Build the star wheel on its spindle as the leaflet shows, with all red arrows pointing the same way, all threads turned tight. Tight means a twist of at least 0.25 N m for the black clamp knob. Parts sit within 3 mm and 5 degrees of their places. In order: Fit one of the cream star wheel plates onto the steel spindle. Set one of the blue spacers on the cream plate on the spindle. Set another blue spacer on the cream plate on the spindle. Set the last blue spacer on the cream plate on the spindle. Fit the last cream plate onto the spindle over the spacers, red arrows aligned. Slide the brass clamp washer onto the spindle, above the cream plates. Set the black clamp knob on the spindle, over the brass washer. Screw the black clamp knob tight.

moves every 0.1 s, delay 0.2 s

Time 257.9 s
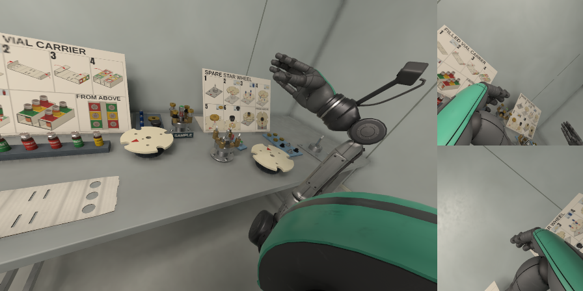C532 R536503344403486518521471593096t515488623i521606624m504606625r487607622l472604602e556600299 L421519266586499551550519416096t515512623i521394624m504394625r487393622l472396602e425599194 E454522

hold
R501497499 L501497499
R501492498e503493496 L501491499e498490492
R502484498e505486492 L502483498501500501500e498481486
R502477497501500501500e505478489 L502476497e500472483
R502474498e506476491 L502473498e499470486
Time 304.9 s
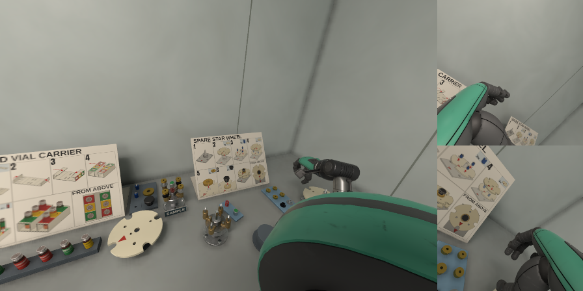C525 R587592379516590541489460591041t515518624i523575625m506575625r490541566l479539560e566613276 L405527280585499552552519416096t515512623i521394624m504394625r487393622l472396602e412598193 E454522

R433490499505491504500
R434490499503492504500e493502499
R434491500502492505500e513496500
R434493500501491505500e512495505
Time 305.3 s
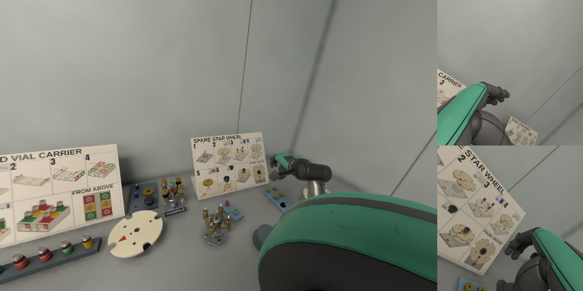C525 R560588379508586551481452585041t515518624i523575625m506575625r490541566l479539560e559615274 L405527280585499552552519417096t515512623i521394624m504394625r487393622l472396602e412598193 E454522

R434495500500491505500e498499512
R433495500499491506500
R432496500499491505500
R432497500499491505500
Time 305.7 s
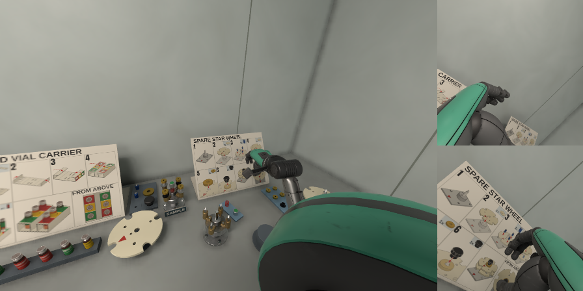C525 R533585379497586552474449582041t515518624i523575625m506575625r490541566l479539560e559615278 L405527280585499552552519417096t515512623i521394624m504394625r487393622l472396602e412598193 E454522

R433498499499492505500
R433499500498492505500
R433500500498492504500
R432501500496491503500
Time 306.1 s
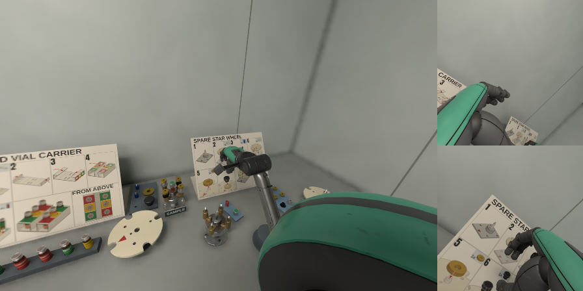C525 R505584379486586549469449580041t515518624i523575625m506575625r490541566l479539560e549615285 L405527280585499553552519417096t515512623i521394624m504394625r487393622l472396602e412598192 E454522

R432503500495492502500
R432505501493492500500
R433507501491492498500
R432508501490492497500e462482525
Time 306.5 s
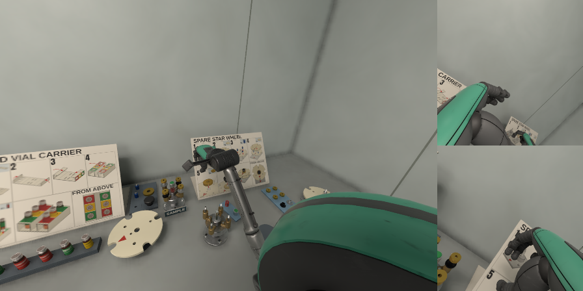C525 R478585379478588542462453579041t515518624i523575625m506575625r490541566l479539560e536612294 L405527280585499553552519417096t515512623i521394624m504394625r487393622l472396602e412598192 E454522

R432511501489493495500e467477529
R432514501489493493500e465473527
R434518501488493492500e466469528
R434522500487493491500e465465525
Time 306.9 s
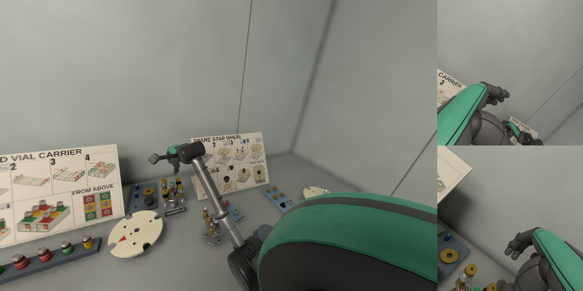C525 R451590378480594527451467581041t515518624i523575625m506575625r490541566l479539560e521603305 L405527280585499553552519417096t515512623i521394624m504394625r487393622l472396602e412598192 E454522

R438528501488494490500e467461524
R441535501489494490500e468457521
R450543501490496492500e471460514
R463548501493497495500
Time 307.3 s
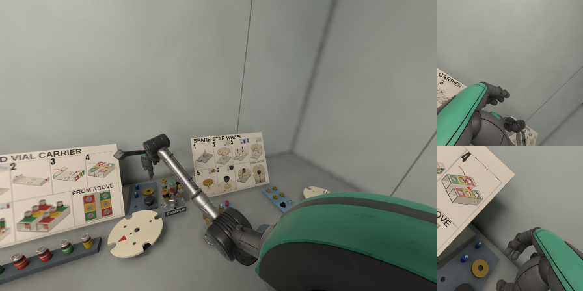C525 R425599378493599509441488580041t515518624i523575625m506575625r490541566l479539560e508587315 L405527280585499553552519417096t515512623i521394624m504394625r487393622l472396602e412598192 E454522

R476547500496498497500
R488540499
R496527500
R500515500
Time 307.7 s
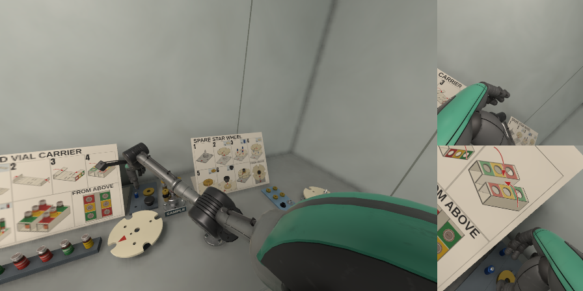C525 R412617378501600500437500578041t515518624i523575625m506575625r490541566l479539560e498579314 L405527280585499553552519417096t515512623i521394624m504394625r487393622l472396602e412598192 E454522

hold
hold
hold
R500506500t500504500i500496500m500496500
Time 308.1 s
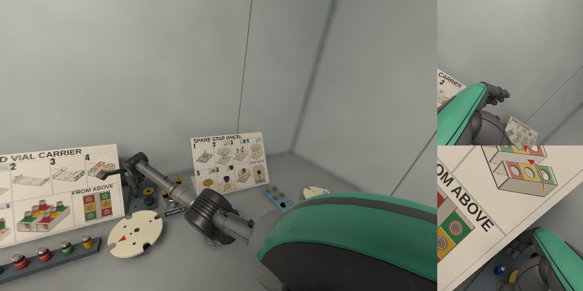C525 R411623378500600500437500578041t515518624i523575625m506575625r490541566l479539560e498580314 L405527280585499552552519416096t515512623i521394624m504394625r487393622l472396602e412598192 E454522

R500512499t500510500i500491500m500490500
R501515499t500511500i500489500m500489500
R501512499t500510500i500489500m500489500
R500508500t500509500i500491500m500496500
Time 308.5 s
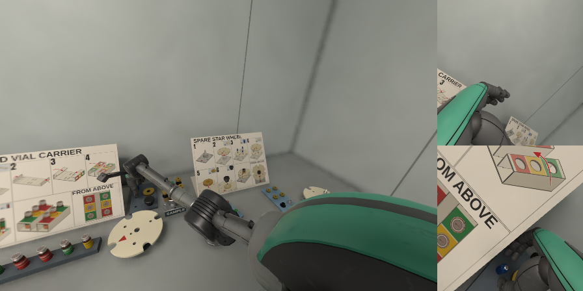C525 R411626378500600500437500578026t515526624i523567625m506567625r490541566l479539560e498581313 L405527280585499552552519416096t515512623i521394624m504394625r487393622l472396602e412598192 E454522

Rt500502500i500496500m500496500
R500501500t500502500i500497500m500496500
Rt500499500i501500500m500501500
Rt502515495i499492498m499494497r500500499l500500499
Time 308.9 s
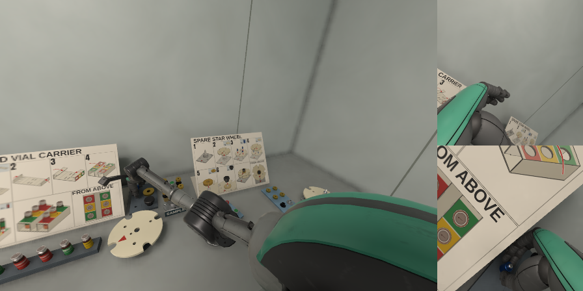C525 R411629378500600500437500578013t515532624i523560625m506560625r490541566l479539560e498581313 L405527280585499552552519417096t515512623i521394624m504394625r487393622l472396602e412598192 E454522

Rt503528489i498487495m499488494r500500497l500500497
Rt502520492i498490496m499490496l501500497
R500498500t502519493i498489496m500490496r500500497
R501488500t503522491i497488495m500488495r500500497l501501497
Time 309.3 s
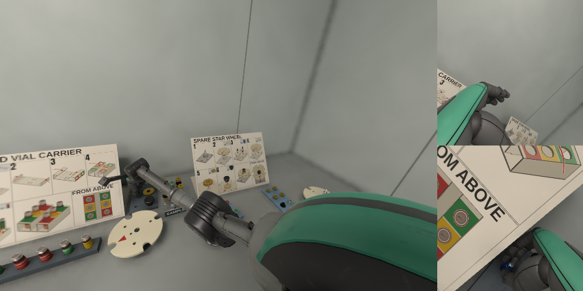C525 R411629378500600500437500578006t515537623i524557625m506559624r490541563l479539557e498581313 L405527280585499552552519416096t515512623i521394624m504394625r487393622l472396602e412598192 E454522

R502475500500501501500m500488494
R509458501t502521491r500500497
R519447501502502502500t502519492i498490496m499490495r500500497l500500498
R532443502504503505500l500500498
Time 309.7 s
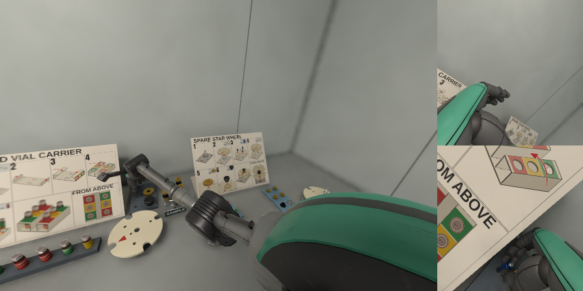C525 R413620378499600500438499578006t515537623i524557625m506559624r490541560l479540555e500581314 L405527280585499552552519416096t515512623i521394624m504394625r487393622l472396602e412598192 E454522

R543447502506505507500t502520492i498489496m499489495r500501497l500500498
R552453503508506508500t502522491i497488495m500488494l500501498
R558459502509507508500e550519507
R562465502509507508500r499501499
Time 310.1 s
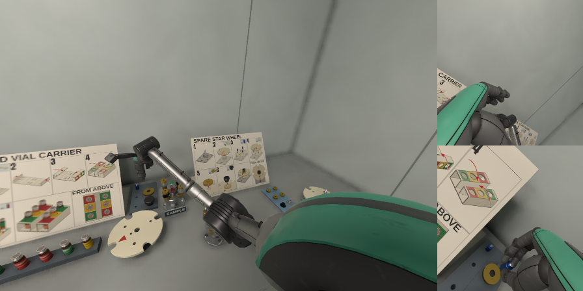C525 R428599379491599509443487581006t515537623i524557625m505559624r491541557l479540552e514589317 L405527280585499552552519416096t515512623i521394624m504394625r487393622l472396602e412598192 E454522

R564470503509508507500t502521491i498489495l500501499
R565474503508508506500
R566477503508509505500t502520492i498490496m500489495r500501499
R567481503507509504500
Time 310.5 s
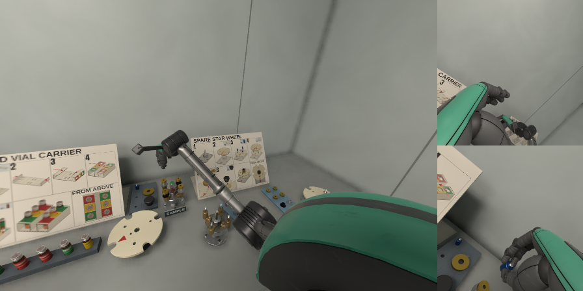C525 R452586381482596523454471584006t515537623i524556624m506559624r490542556l478542551e535595318 L405527280585499552552519416096t515512623i521394624m504394625r487393622l472396602e412598192 E454522

R564484503507509502500
R542490502t502519492
R518496501m499489495
Rt502518493
